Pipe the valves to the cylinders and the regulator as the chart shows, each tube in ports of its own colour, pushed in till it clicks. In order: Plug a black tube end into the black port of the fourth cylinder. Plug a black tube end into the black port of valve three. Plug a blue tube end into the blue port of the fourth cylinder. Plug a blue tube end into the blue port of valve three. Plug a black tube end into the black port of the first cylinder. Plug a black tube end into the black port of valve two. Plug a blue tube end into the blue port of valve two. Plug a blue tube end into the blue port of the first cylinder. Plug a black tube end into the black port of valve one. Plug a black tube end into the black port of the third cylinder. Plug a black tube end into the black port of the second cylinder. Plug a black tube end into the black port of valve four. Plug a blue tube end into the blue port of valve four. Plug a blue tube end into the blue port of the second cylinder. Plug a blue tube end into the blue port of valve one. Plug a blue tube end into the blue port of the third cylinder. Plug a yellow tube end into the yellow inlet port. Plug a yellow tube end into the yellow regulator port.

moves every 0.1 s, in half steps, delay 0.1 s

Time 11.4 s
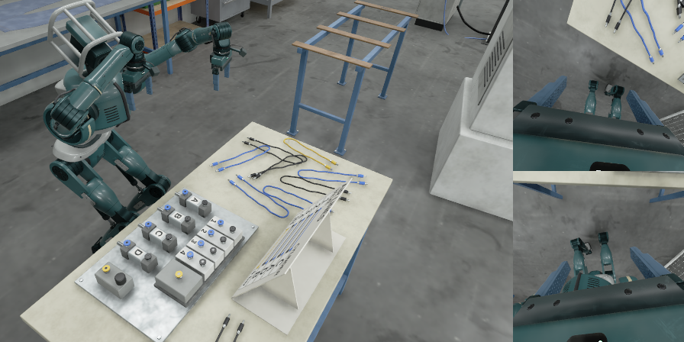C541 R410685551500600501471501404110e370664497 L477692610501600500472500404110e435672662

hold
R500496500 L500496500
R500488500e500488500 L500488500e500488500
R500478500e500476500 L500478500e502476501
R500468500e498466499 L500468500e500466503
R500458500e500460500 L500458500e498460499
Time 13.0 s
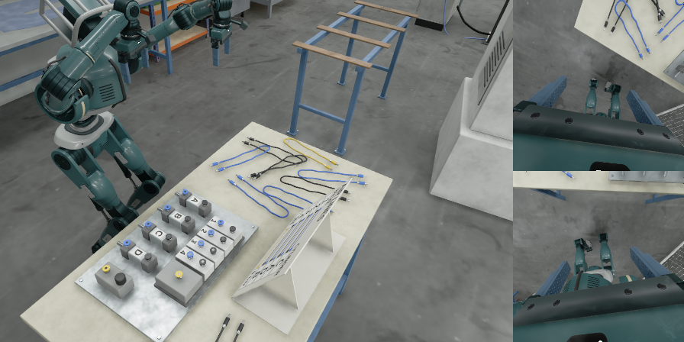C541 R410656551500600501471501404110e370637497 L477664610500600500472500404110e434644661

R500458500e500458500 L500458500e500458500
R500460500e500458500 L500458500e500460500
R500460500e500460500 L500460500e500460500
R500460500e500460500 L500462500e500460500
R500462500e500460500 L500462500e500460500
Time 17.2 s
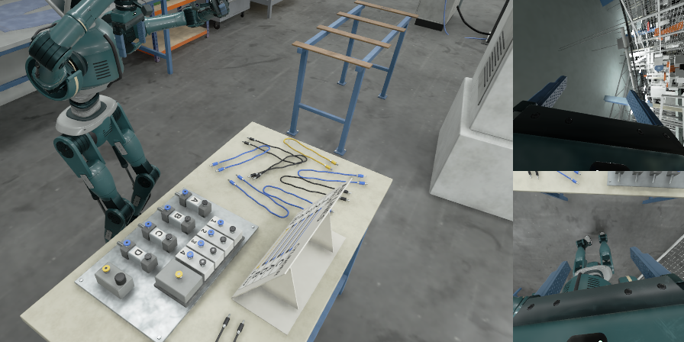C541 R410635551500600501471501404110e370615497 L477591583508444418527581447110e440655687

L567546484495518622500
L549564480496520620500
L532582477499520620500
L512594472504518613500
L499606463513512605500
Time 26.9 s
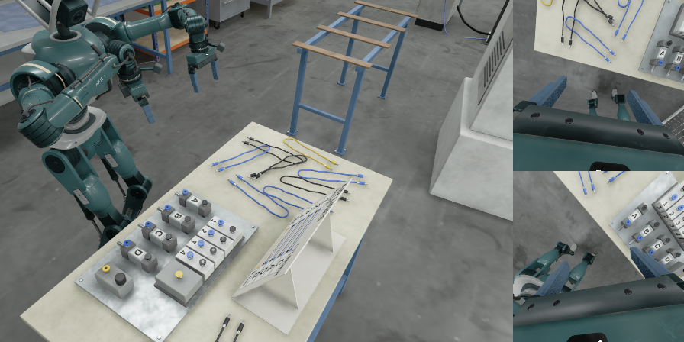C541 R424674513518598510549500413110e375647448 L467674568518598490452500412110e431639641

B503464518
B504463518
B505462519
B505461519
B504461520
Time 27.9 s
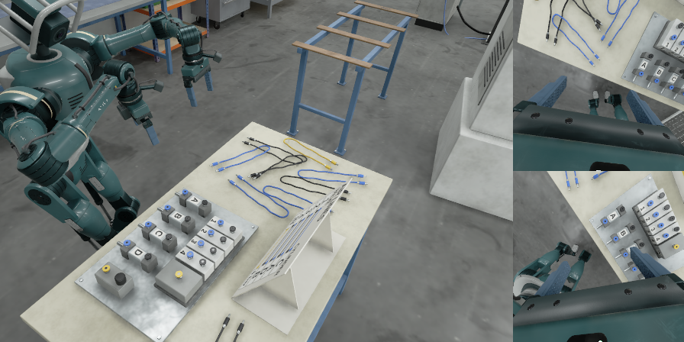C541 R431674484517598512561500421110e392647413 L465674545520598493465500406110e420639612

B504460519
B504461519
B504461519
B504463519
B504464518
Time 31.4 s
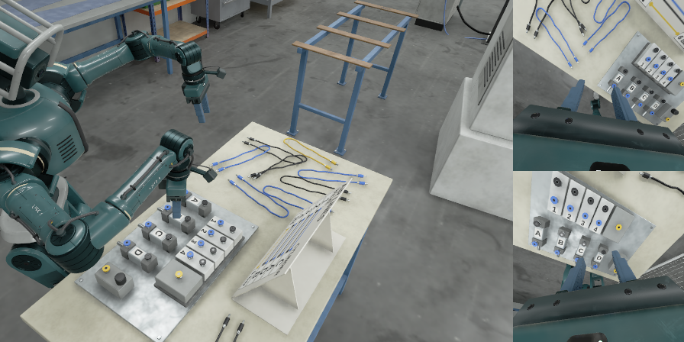C541 R463693423487599500499500400040e423654366 L470674519521598497485500401041e408641573

R543556437507572526500e492522488 L501500521
R543556437510572526500 L502500520
R541552438514570524500 L502500520
R539550442517568521500 L501500518
R539552439519568518500 L501500518
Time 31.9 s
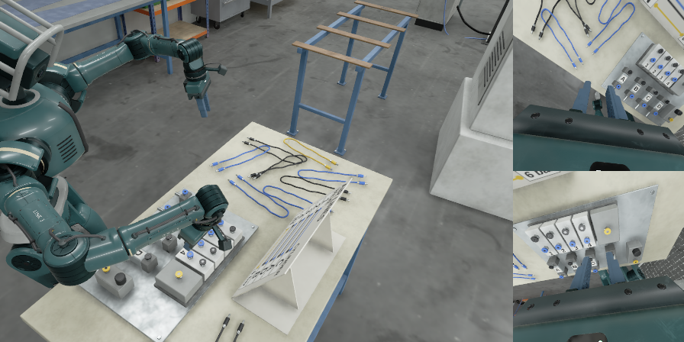C541 R474708406471592524437500423028e421662363 L471674525521598497485500401028e407642576

R542556434522570517500 L502500517
R545556434524574514500 L502500517
R544554435525574510500 L502500517
R541554436526570506500 L501500518
R539552439526566503500e480528487 L501500518
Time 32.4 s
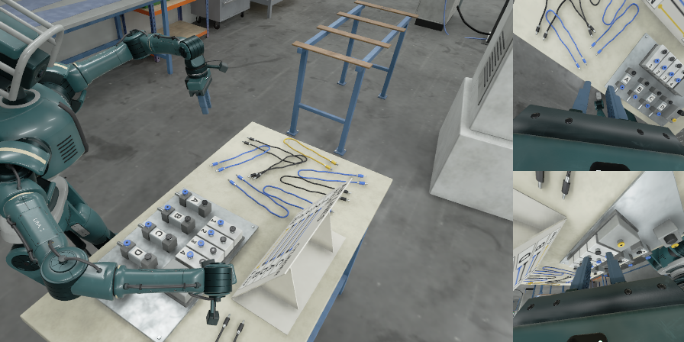C541 R485723389487580559402500479028e417671360 L471674529521598497485500401028e405642578

R540554440527566498500e471526485 L502500517
R541556443527566496500 L500500516
R532560457519552495500 L500502513
R523558477511534496500 L501500508
R514552498507518498500e500538510
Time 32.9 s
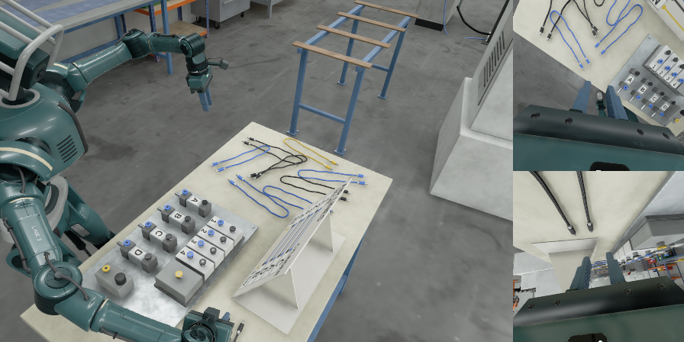C541 R494738375525566571406500533028e412679358 L471674533521598497485500401028e404643580

R508538506e504534514
R503520505e503518510
R500506503
hold
hold
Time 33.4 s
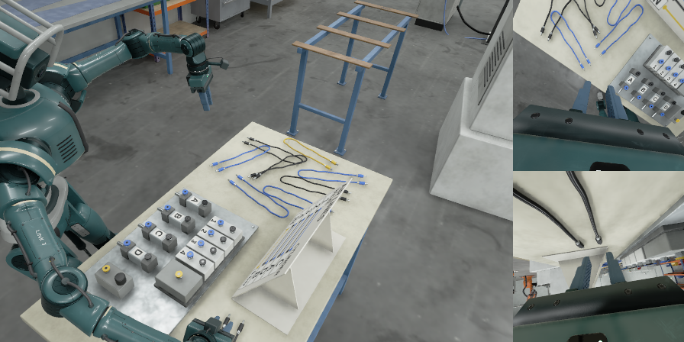C541 R495745375529564571407500538028e413684359 L472674534521598497485500401028e404643580

R503508510
R505516519
R506526531500498500500
R506534531
R504536521
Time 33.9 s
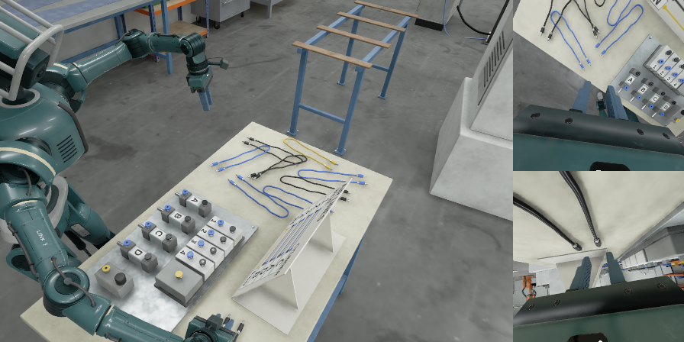C541 R496749380528564571407500537028e414687362 L472674534521598497485500401028e404643580

R503532510
R500524503
R500516500
hold
R500502500
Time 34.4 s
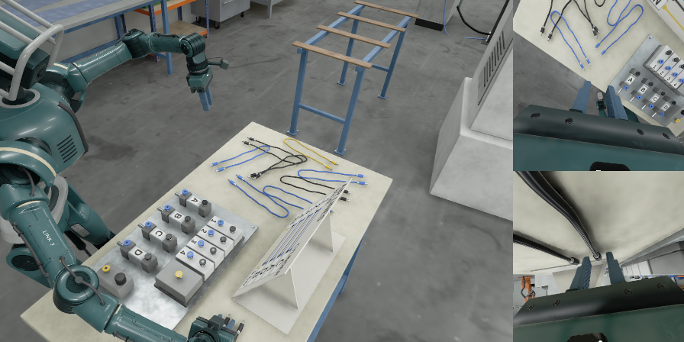C541 R496756382528564571407500537028e416690365 L472674534521598497485500401028e404643580

hold
R500500500500498500471
hold
hold
hold
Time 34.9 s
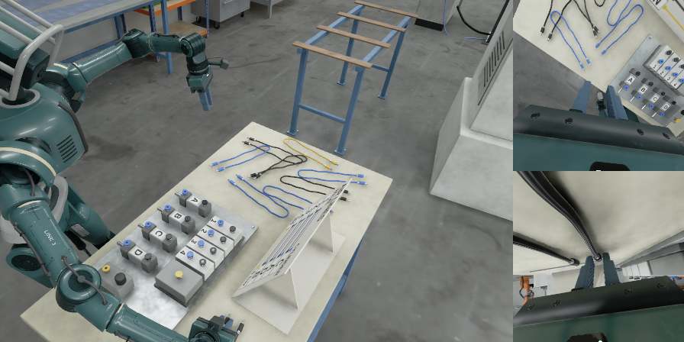C541 R496756382528564572407500536012e417690366 L472674534521598497485500401028e404643580

hold
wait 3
R500486500 L500500500500500500507
R500468500
R500438500500502500500 L499500504
R500414500500504500500 L497500507
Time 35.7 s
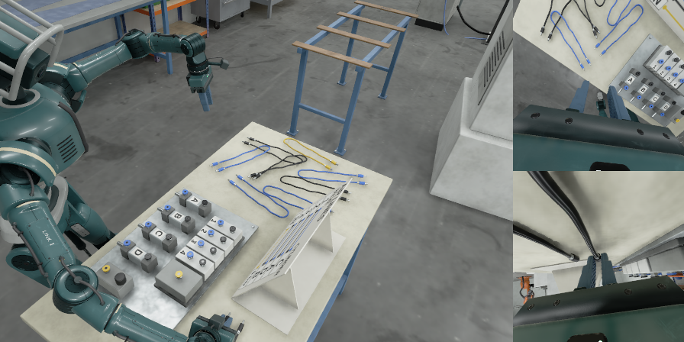C541 R496751382528564571407500536011e414686361 L472674534521598497485500401035e404643580

R503398500501508498500 L496500512
R502392501503508500500 L496500515
R503386502503510500500 L496500517
R504382501503510500500 L496500517
R504380501503510500500 L495500519
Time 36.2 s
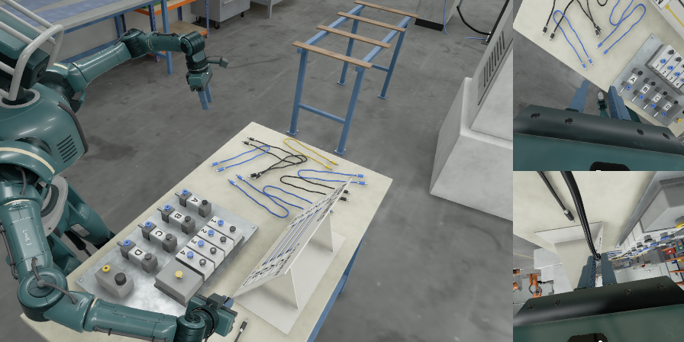C541 R498723382534564569410500544011e405674352 L471674537521598497485500401035e402644582

R503380500503510500500 L495500519e488496511
R503380502501510498500 L495500519
R503382502501510498500 L495500519
R502390501503508500500 L496500517
R503394500503506500500 L498500516
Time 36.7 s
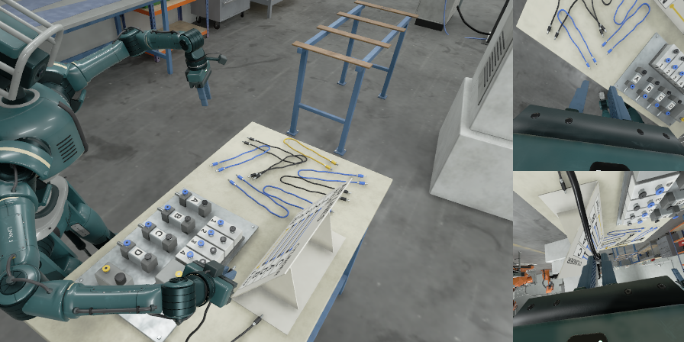C541 R499691383541562567415500552011e402666349 L469674543521598497486500401035e399644585

R503402500501504498500 L498500516
R502410501 L496500515
R502416501500502500500 L496500512
R502420501500502500500 L497500510
R500418500 L498500512
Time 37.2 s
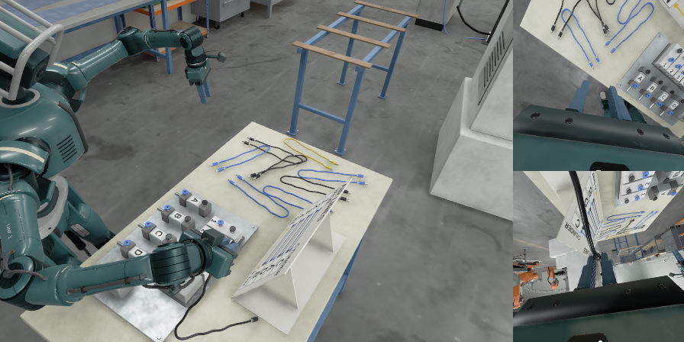C541 R500666383544561566417500555011e407661352 L468674546521598497485500401035e397644587

R499414502501502498500e520468516 L497500513
R500412503501504498500e523460519 L497500513
R500412500 L497500513
R502412501500502500500 L497500513
R502412501 L497500513
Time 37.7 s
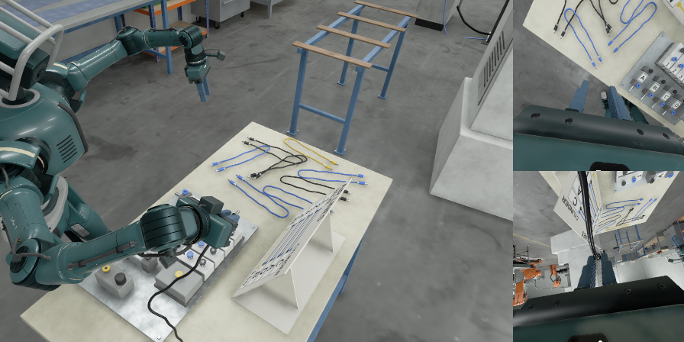C541 R500643383545560565418500557011e415650358 L468674550521598497486500401035e396645589

R500412503498502499500 L497500513
R498416503 L494500513
R488428516500498500500 L489500517500502500500
R474440533500492500500 L483500522500504500500
R460456550501486498500 L475500528499504502500
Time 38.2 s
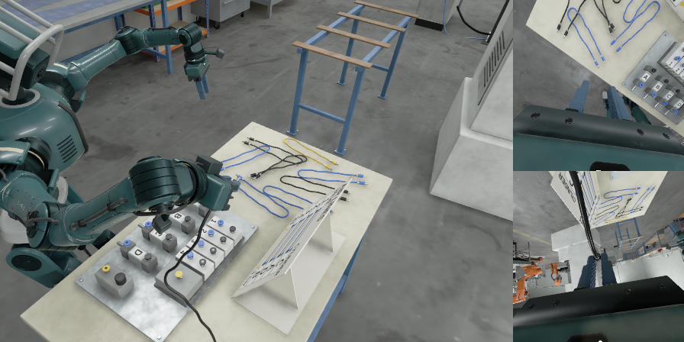C541 R498621385545560566418500557011e419636368 L466674554521598497485500401035e392646591

R450468563501480498500 L471500530499506502500
R444478568500476500500e492506488 L467500532500508500500
R441478571502476501500 L465500534500508500500
R437476573502474501500 L464500535500508500500
R439474574500474500500 L464500535500508500500
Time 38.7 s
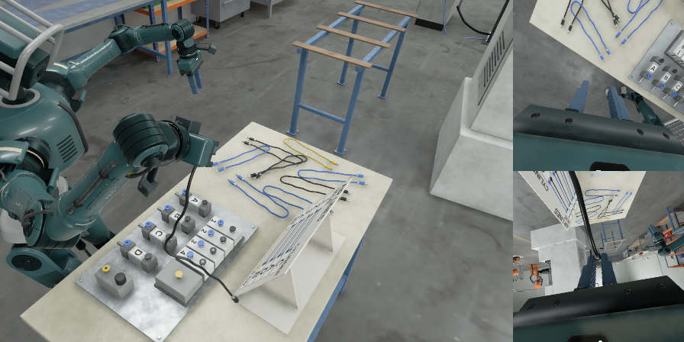C541 R484613402533560573409500540011e418637366 L457674562520598495478500402035e383648598

R439476577500474500500 L464500535500508500500
R440478575503476500500 L465500534500508500500e459502519
R442482576503476500500 L468500531500506500500
R446488577502476501500 L473498527500506500500
R452494582502478501500 L478500524
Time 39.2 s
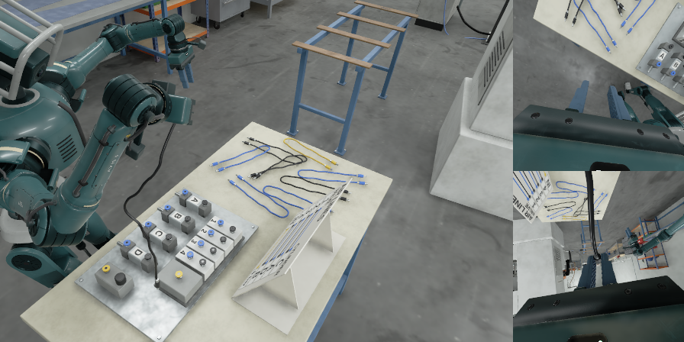C541 R468607423515559580402500518011e421637369 L448674571521598494472500404035e373650603

R459498580502480501500e513498516 L481500521500504503500
R458500582500480500500e513496518 L481500518502504501500
R455500585500480500500e516494525 L481500518500504500500
R456500588502480501500 L479500519500504500500
R456500590503480500500 L481500521500504500500
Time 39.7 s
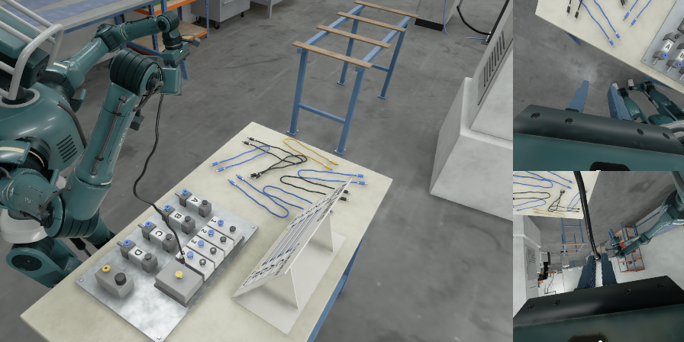C541 R457607446500558581400500500011e425636375 L443674577520598493468500405035e367651605

R454500589503480500500 L481498521500504500500
R454500586500480500500 L479500519500504500500
R457502586500480500500 L481500518500506500500
R459500587502480501500 L481500518
R456500588502480501500 L479500519499504502500
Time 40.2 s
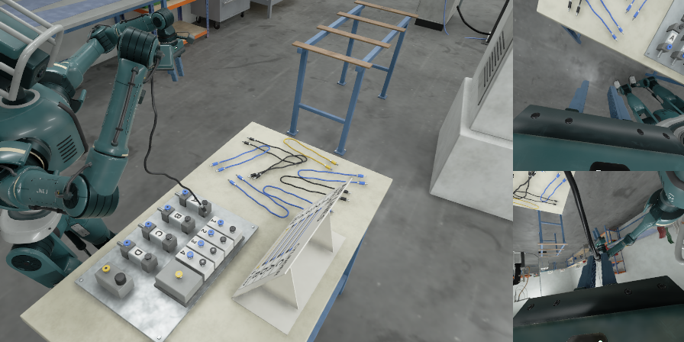C541 R445607470485557580402500481011e432634388 L438674582520598493464500407035e362653607

R456500588502480501500 L479500519500504500500
R455500585501480498500e513484557 L481500521500504500500
R459500580501480498500 L482500519500504500500
R460500578502482501500 L482500516500504500500
R463500578502482501500 L482500516500504500500
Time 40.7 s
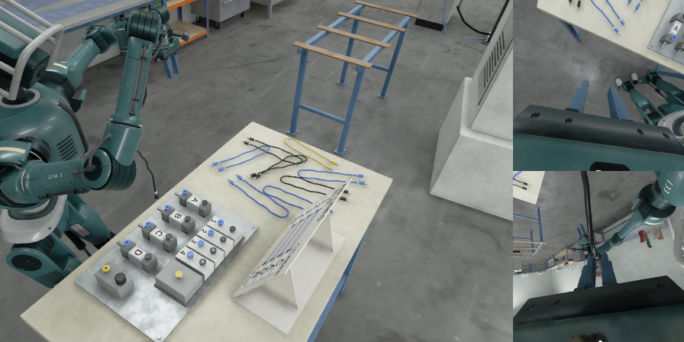C541 R433607493470557577407500463011e436630404 L432674587519598492460500408035e356654608

R469500562500486500500 L487500513
R479500539500492500500 L491500511500502500500
R492500517
R499500504
hold
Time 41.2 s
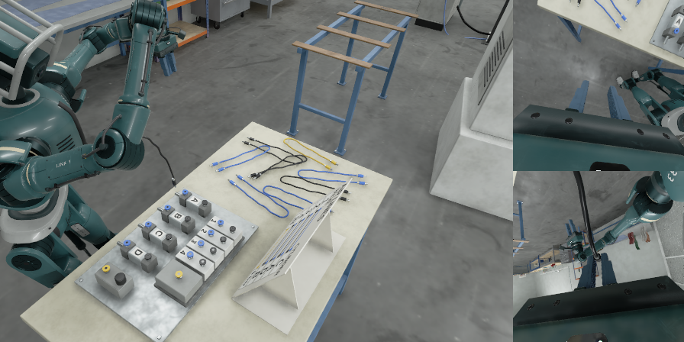C541 R428607505463556574411500455011e436629413 L430674590519598491458500409035e354655608

hold
hold
hold
B501502499
B504506496
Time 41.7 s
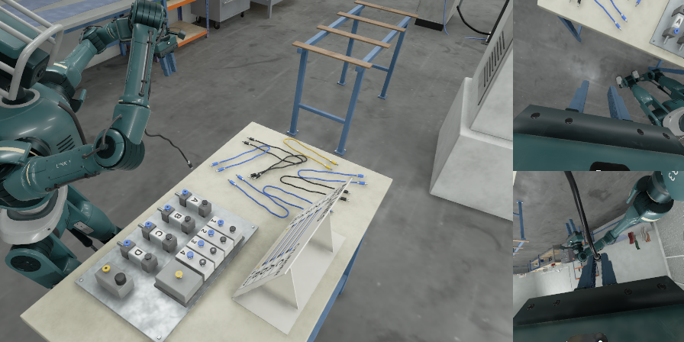C541 R428607505463556574411500455011e436629413 L430674590519598491458500409035e354655608

R500500503500498500500 B508511492
B512517488
B515522485
B518525482
R500500500 B521528480
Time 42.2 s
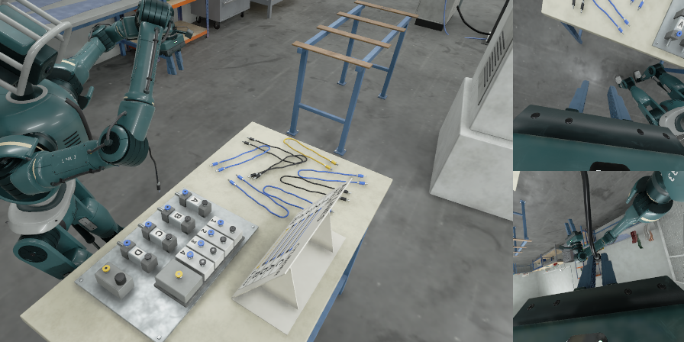C541 R433607510465556575409500458011e439629420 L439674595519598491455500411035e366655618

B523531478
B524534476
B525536474
B526537474
B527537474
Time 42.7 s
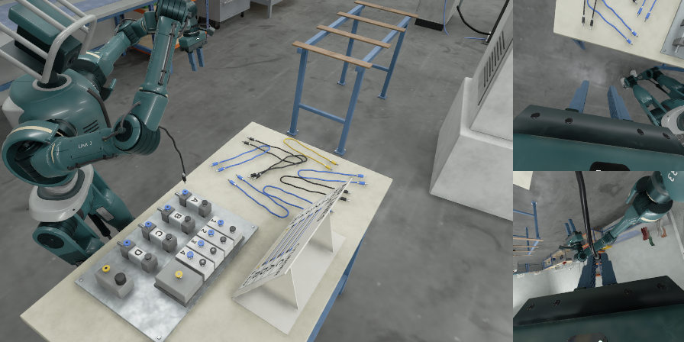C541 R446607522472556578406500466011e444629431 L459674606518598489447500415035e389655636

B526535475
B525534475
B523532477
B521530479
B519527481
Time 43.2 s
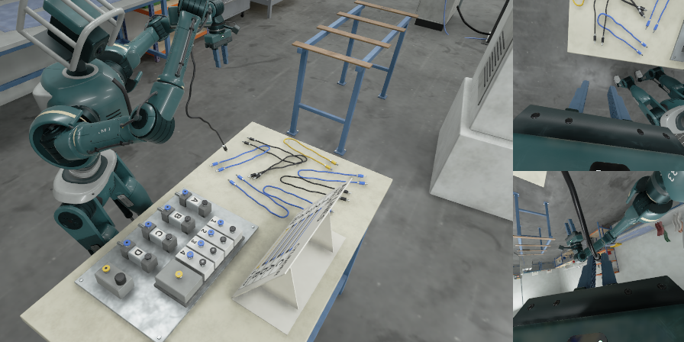C541 R461607533479556580403500475011e450629442 L482674615517598487440500420035e414655651

B516523484
B513518487
B510513491
B506508494
B502504497
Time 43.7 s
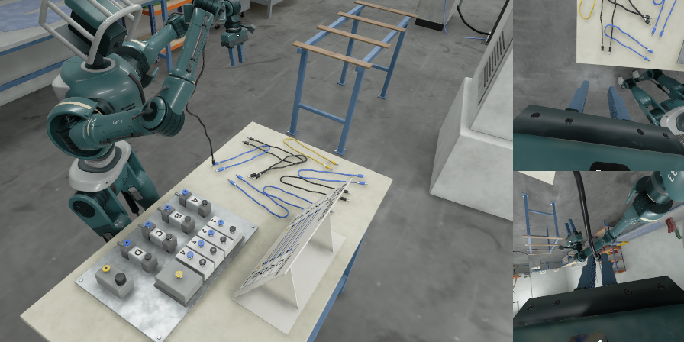C541 R470607538483556581402500480011e454629448 L494674619516598486436500423035e426655657

hold
hold
hold
hold
hold
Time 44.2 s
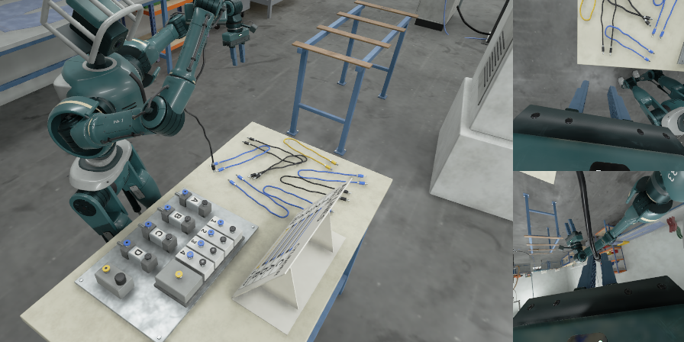C541 R470607538484556581402500480011e453629448 L495674619516598486435500424035e427655657

hold
hold
hold
R510516503
R524534509 L499500502
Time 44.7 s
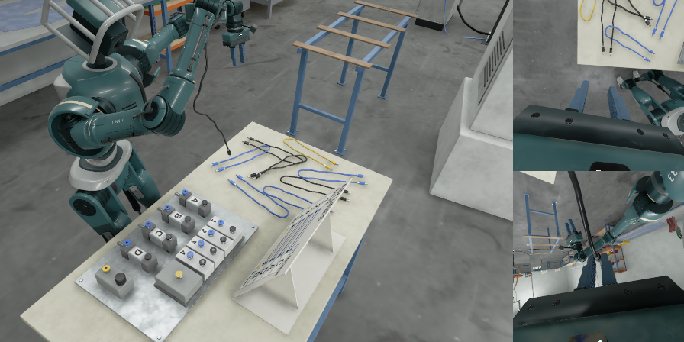C541 R470607538484556581402500480011e454630448 L495674619516598486435500424035e427655658

R540558517 L498500503
R551576520 L498500503
R552594521 L498500503500498500500
R545604518 L498498503
R528614510
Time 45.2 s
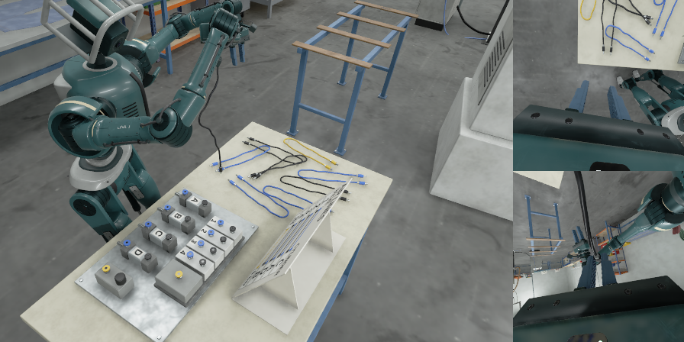C541 R481627543483556581402500480011e459643448 L494674620516598487436500423035e426655658

R513618503e504568470 L499500502
R506618499e496564463
R503614500e495568471
R500616500500500500500e494570475
R500620500e489572476
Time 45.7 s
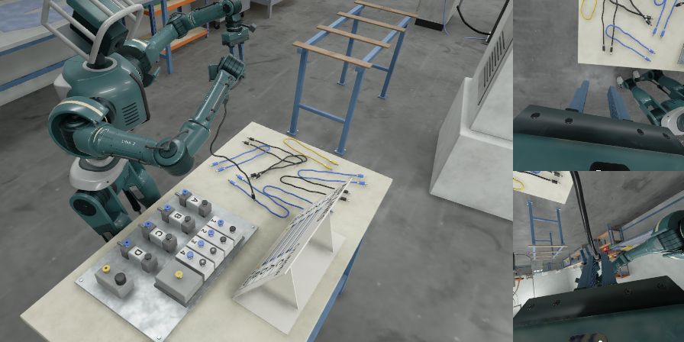C541 R484658544483556581402500480011e459662441 L494674620516598487436500423035e426655658

R503624500e486570479
R503622500e487562487
R501614498
R501602498
R501580498
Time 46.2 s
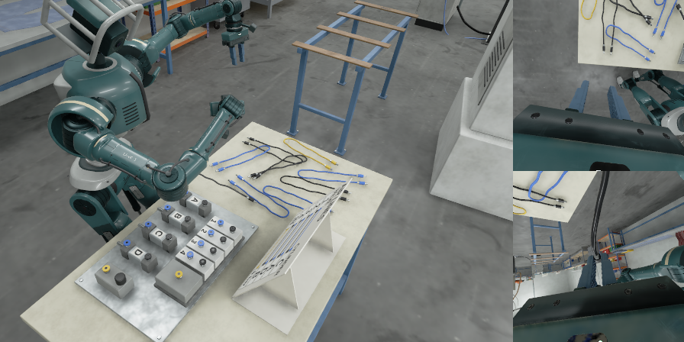C541 R484690544483556581402500480011e455679437 L494674620516598487436500423035e426655658

R503554500
R500528500
hold
R500500500
hold
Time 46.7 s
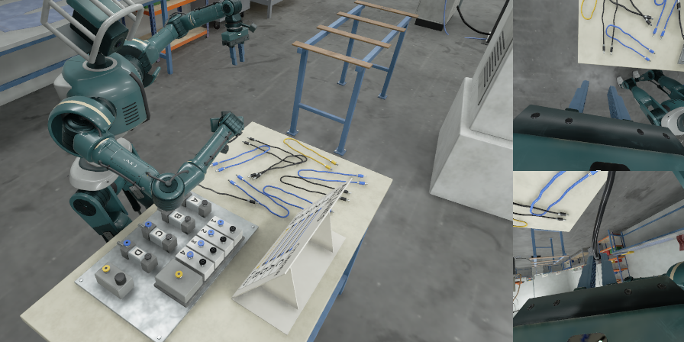C541 R483700544483556581402500480011e454683437 L494674620516598487436500423035e426655658

hold
hold
hold
hold
hold
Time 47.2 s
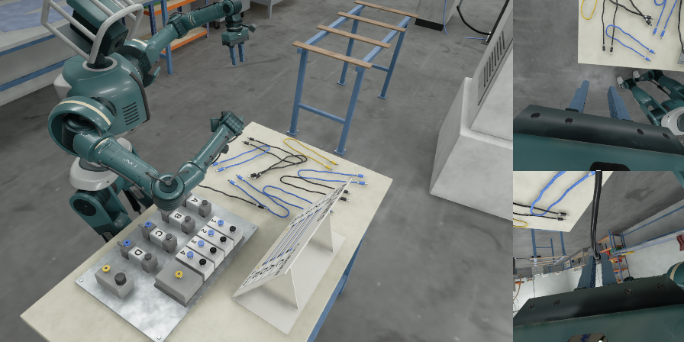C541 R484700544483556581402500480011e454683437 L494674620516598487436500423035e426655658

hold
hold
hold
hold
hold
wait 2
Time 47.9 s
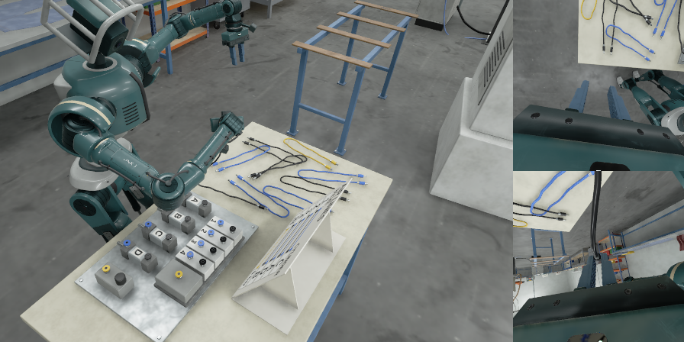C541 R484700544483556581402500480011e454683437 L494674620516598487436500423035e426655658

hold
R497498498 L498506483500508500500
R495494493500498500500 L496516461500518500500
R490490487498496499500 L492528430500532500500
R484488485 L486538405500544500500
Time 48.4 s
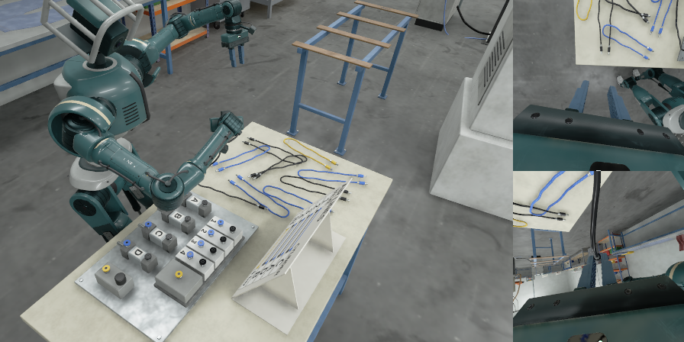C541 R483699543483556581402500479011e453683436 L493676615515598485429500429035e428655657

R481488482497496500500 L485544391498550499500
R482488481497494500500 L484546385497552500500
R481486482497494500500 L484548385497552500500e552500473
R481486482497494500500 L484548385497552500500e559498465
R482484481498494499500 L484546385497552500500e565498457
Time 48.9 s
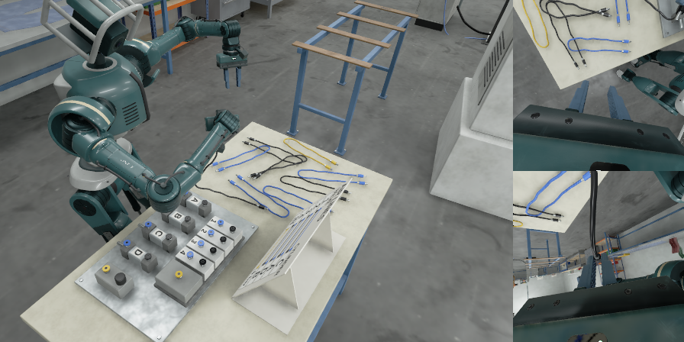C541 R478696538479558579403500475011e452680432 L489688585507598480405500469035e441656650

R482484481498496499500 L486546386497552500500
R484484482496496499500 L489546389497550500500
R487482484497496500500 L496548397494546501500
R496470486498496499500 L514550406486538502500
R506458489498496499500 L532550418480528502500
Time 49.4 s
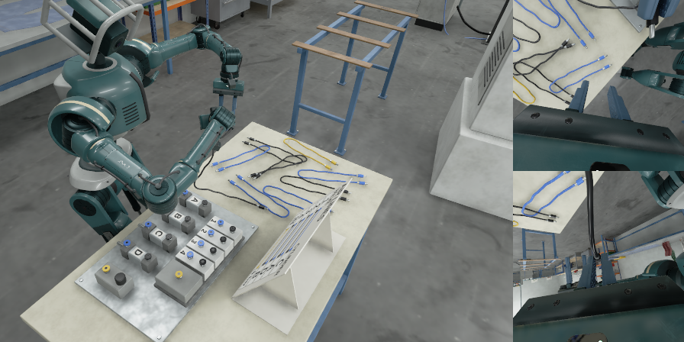C541 R474691533477560577404500471011e450677429 L487701555496597476401499515035e459660635

R512452492 L545550431476520504500
R514450496 L553550440475514506500
R515450494 L555550444474512507500e523536462
R515450494500498500500e509466507 L555548444475512506500e522536456
R516450492 L555548444475510506500
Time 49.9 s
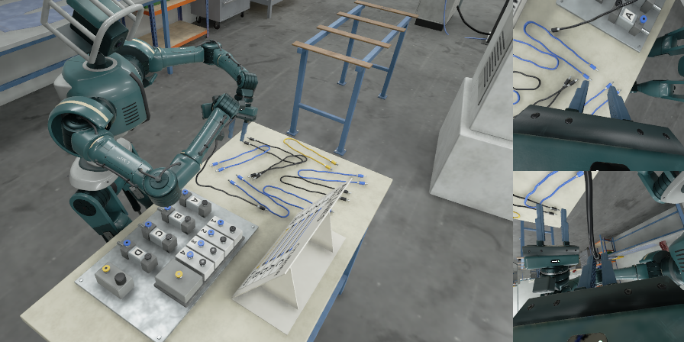C541 R477678531476560576405500470011e453670431 L499715537485589457405499532035e467670622

R515450494498498499500 L553548443475510508500
R515452494 L554548446477512510500
R515454494 L551544449478510508500
R511466496 L538534462482508506500
R507478498 L524522476489504504500
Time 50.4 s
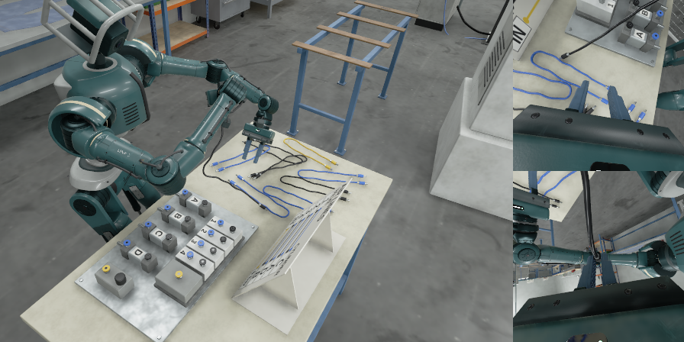C541 R482665529475561575405500469011e455663434 L512727522472577442410499543035e472682603

R503488500 L515510491
L507504498498500499500
hold
hold
hold
